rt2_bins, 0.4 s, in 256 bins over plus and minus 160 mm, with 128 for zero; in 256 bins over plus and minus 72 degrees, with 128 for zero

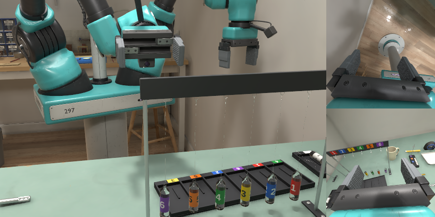R 627 -95 256, 93 -31 -20, -32 -95 1, 94. L 420 299 182, 0 0 -100, 0 -100 0, 94. Camera 1114 -333 329, -84 45 -31, 47 88 -1

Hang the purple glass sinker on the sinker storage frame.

0 120 130 129 128 128 128 0 128 128 128 128 128 128 0
